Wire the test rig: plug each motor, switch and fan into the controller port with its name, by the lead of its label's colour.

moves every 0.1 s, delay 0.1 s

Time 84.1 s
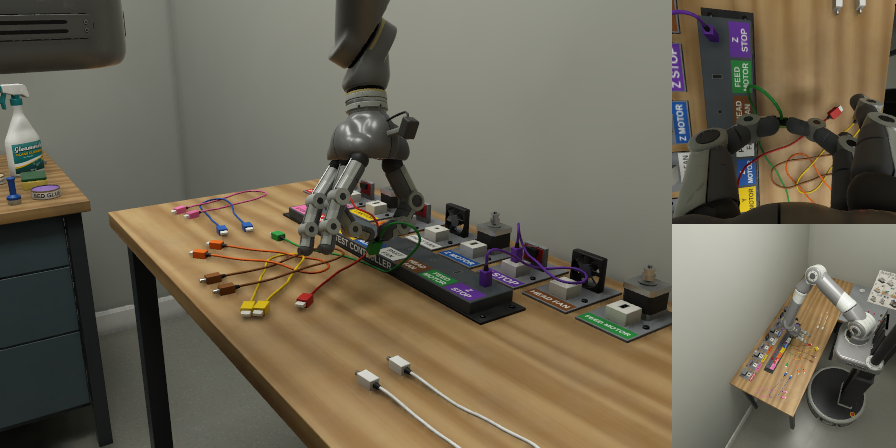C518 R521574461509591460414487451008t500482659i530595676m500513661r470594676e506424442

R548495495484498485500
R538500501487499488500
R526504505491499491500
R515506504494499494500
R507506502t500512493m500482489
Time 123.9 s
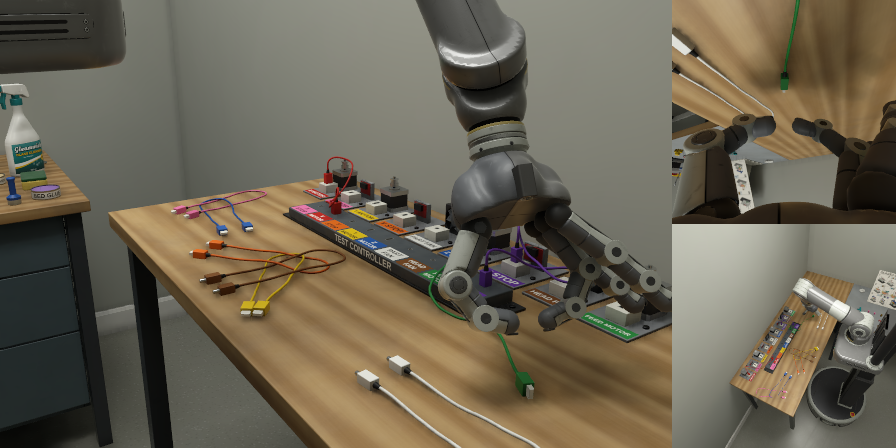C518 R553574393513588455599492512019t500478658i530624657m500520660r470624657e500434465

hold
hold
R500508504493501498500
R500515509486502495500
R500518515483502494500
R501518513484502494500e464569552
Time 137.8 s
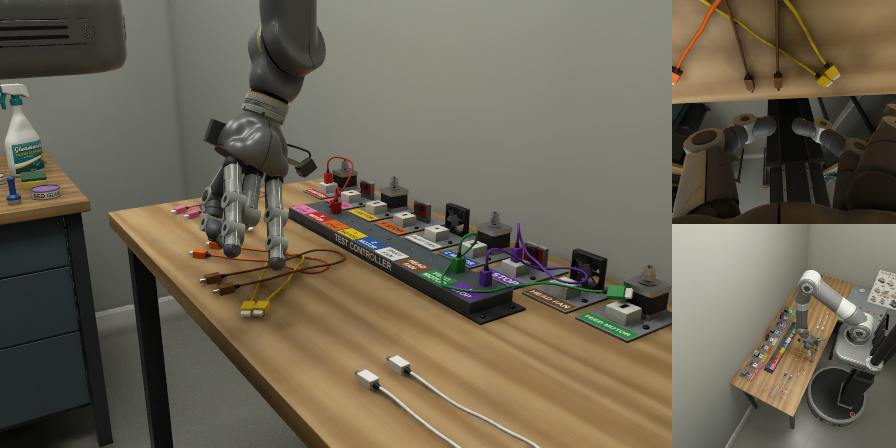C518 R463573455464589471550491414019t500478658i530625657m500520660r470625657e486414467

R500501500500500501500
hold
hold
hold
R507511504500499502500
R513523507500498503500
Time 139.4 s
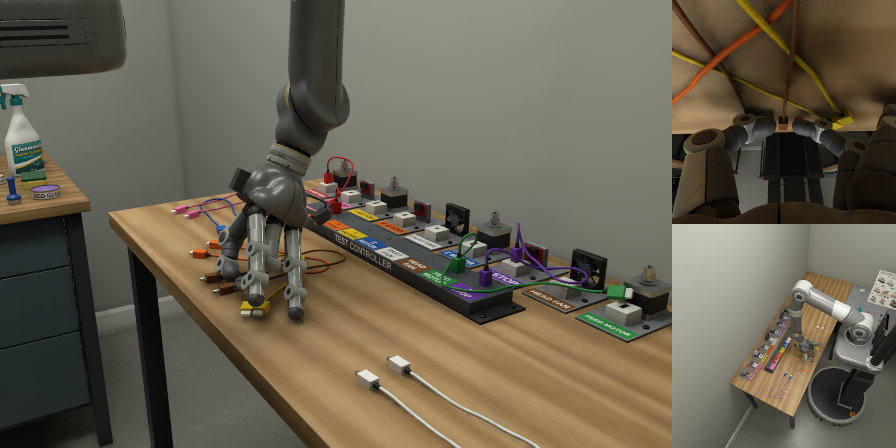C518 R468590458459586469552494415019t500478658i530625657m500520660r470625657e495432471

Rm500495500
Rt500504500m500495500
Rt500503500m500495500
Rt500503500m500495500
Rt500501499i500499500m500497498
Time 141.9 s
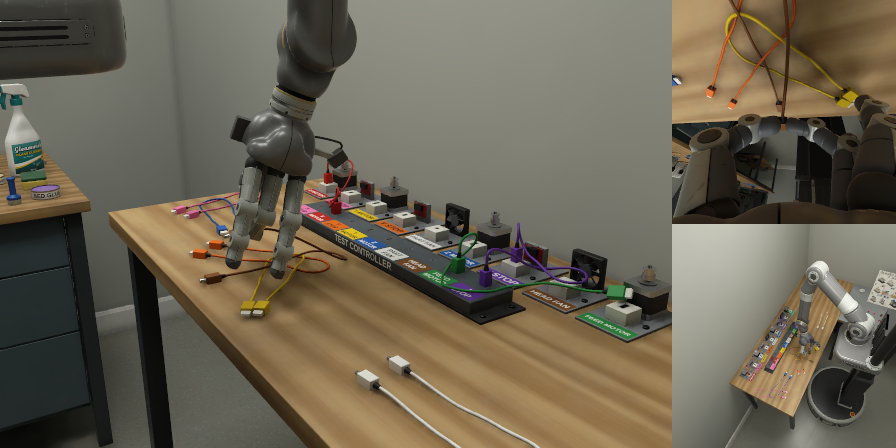C518 R474571469466594508520516403005t500484658i530598674m500512660r470598675e497409439

R522492516512525486500t500513492i500498501m500481488r500498501
R523493513509525484500
R525494512506526483500
R527495511503526483500
R529496511499527482500i500498501r500498501e507512508
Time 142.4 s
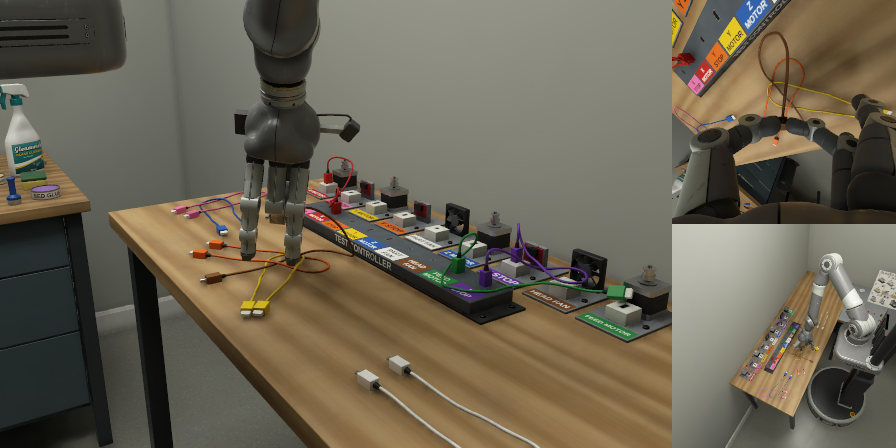C518 R486568476498595532485531406005t500484659i530596675m500512660r470596676e501411419

R533498509495529480500e504509539
R535499507491529480500e499507559
R535500504487527482500e492506568
R534501501484524485500e487507569
R533502500483522487500e486510563
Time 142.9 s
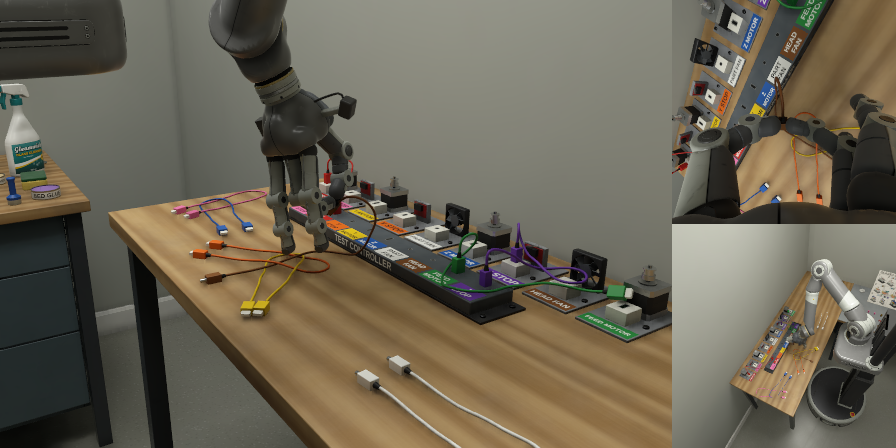C518 R505567480542590510451532419005t500484659i530595676m500512661r470595676e501415438

R534503498481521489500e487517557
R535504496479520490500e491526550
R536506494477519492500e499537540
R535508492475518494500e502545535
R534509491475516496500e501550533
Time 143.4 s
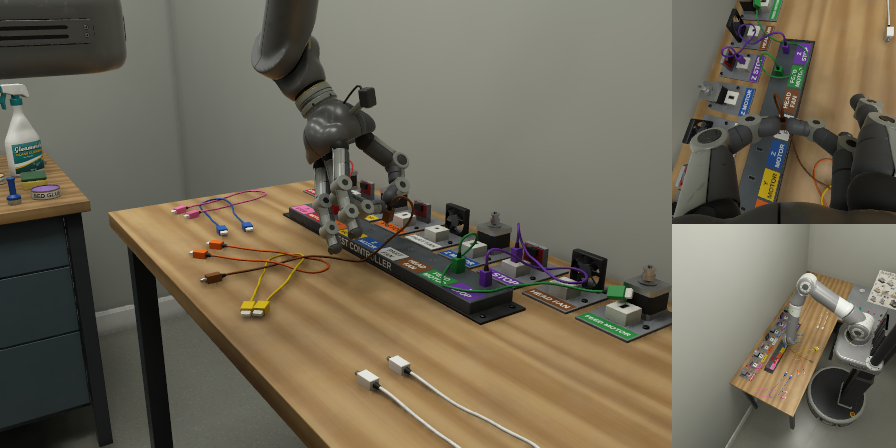C518 R525568477554575461428518433005t500484659i530595676m500512660r470595676e497426464

R529510493478513498500
R523510494483510499500
R515508496489506499500
R508506498493503498500
R503504500t500511493m500483490r500499500
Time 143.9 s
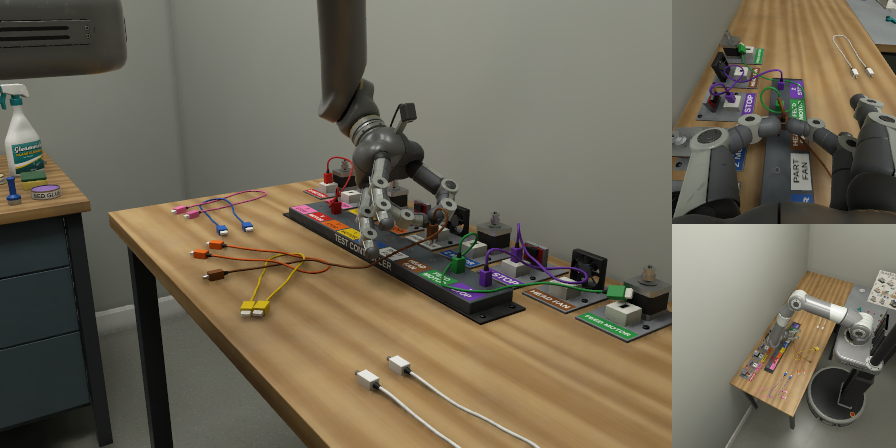C518 R538573473543553427414499448005t500484659i530595676m500512660r470595676e497449477

Rt500507495i500499500m500489494r500498500
Rt500506496m500491495r500499500
hold
Rr500501500
Ri500501500
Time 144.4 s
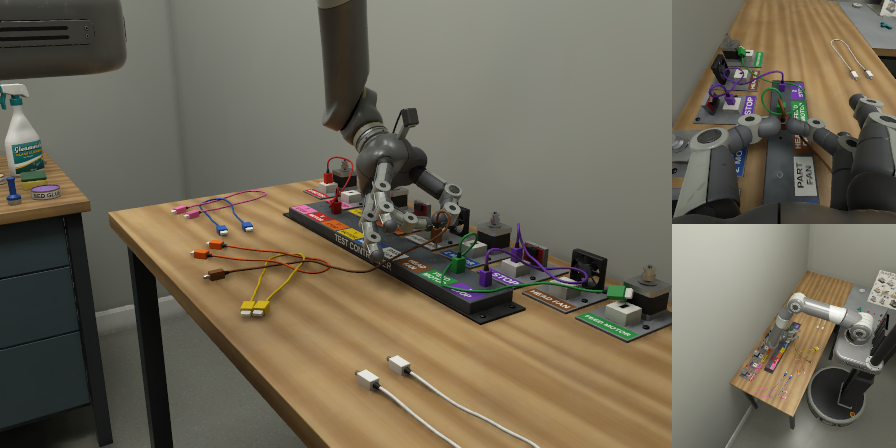C518 R539574472544550425414499449005t500484659i530593676m500512661r470593677e496452478

hold
hold
R499505503500501500500
R498510505500502501500
R498511504
R499509502500501500500
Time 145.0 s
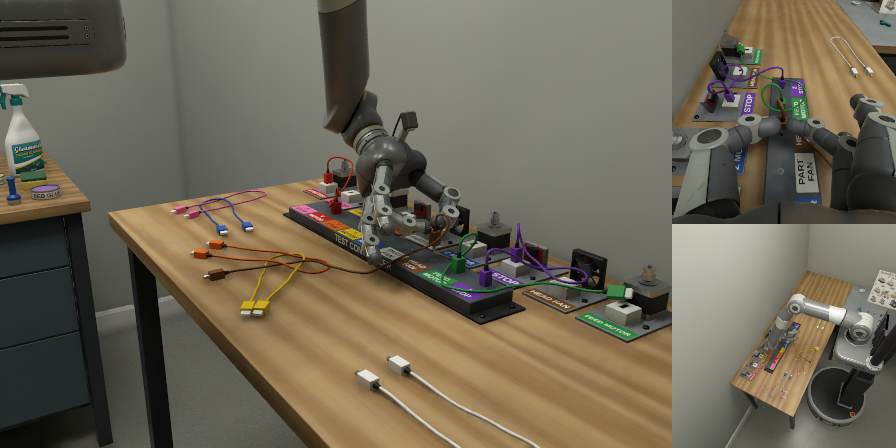C518 R539576474542551425413498450005t500484658i530595676m500512661r470594677e496455479

R500506500
R500504500
R500502500
R500501500
R501501500
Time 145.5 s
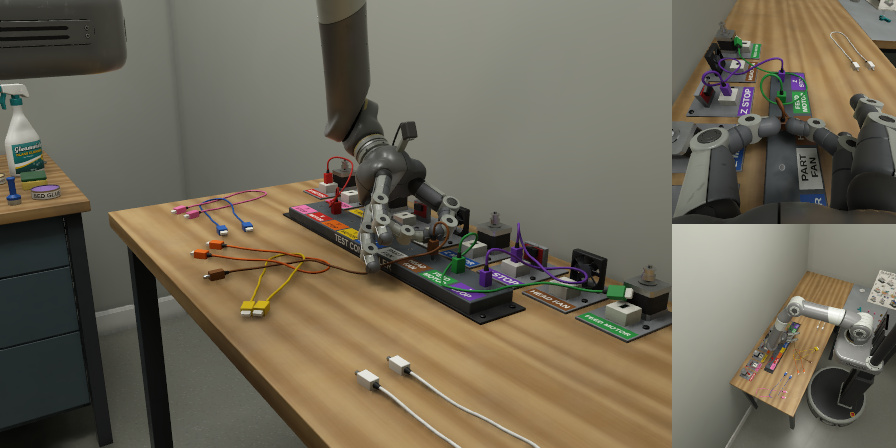C518 R539579474541551424413498451005t500484658i530595676m500512661r470594677e495458480

hold
R500501500
R499501499t500507495m500489494r500501500
R500502499t500509495m500487493
R501502500t500510494m500485491
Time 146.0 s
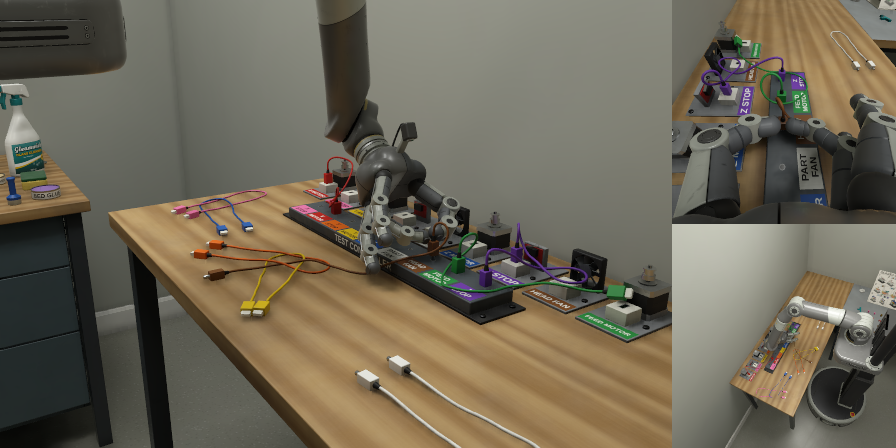C518 R538579474542551424413498451005t500484658i530595676m500512661r470594677e495458480

R500503500t500511493m500483490
R500503499t500512493m500482489
Rt500513492m500481488
hold
hold
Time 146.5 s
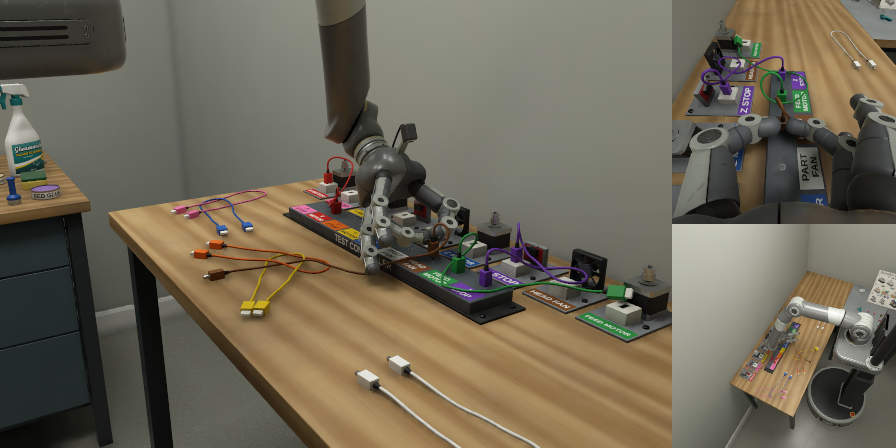C518 R539580474542551424413498451005t500484658i530595676m500512660r470595677e495458480

R500503498500499500500t500519487i500503499m500472480r500502499
R500504498501499500500t500526481m500462468
R500504498504499502500t500526480i500501499m500462467r500501499
R500503498508500505500t500527480i500498500m500461467r500499500e512487482
R500502498509500507500t500527479
R500502497510500507500i500499501
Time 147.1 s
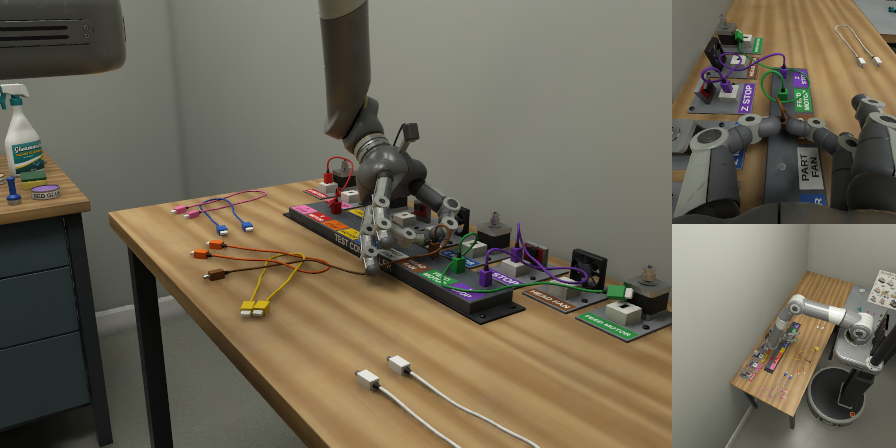C518 R539580474541556428414499450005t500484659i530596676m500512660r470596676e498455477

R499502498510500506500
R498503499509500506500
R499505499506500504500
R499507499
R498510499
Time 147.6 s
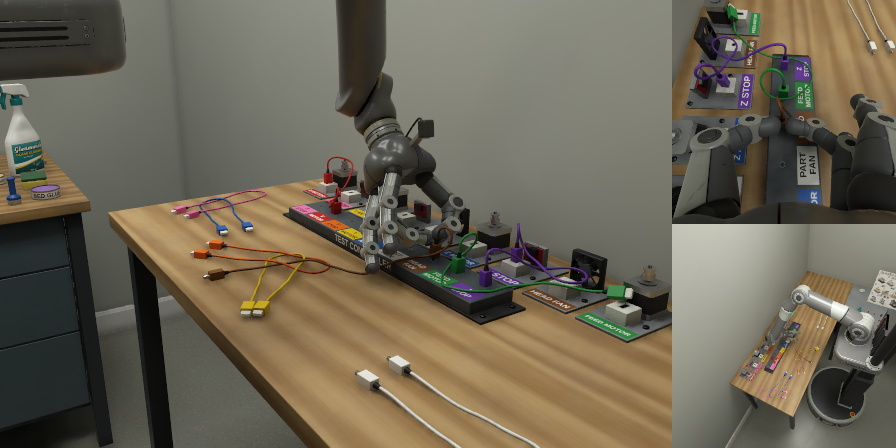C518 R540580473535570438414498449005t500484659i530595676m500512660r470595676e503447466

R498511499
R498511499
hold
hold
hold
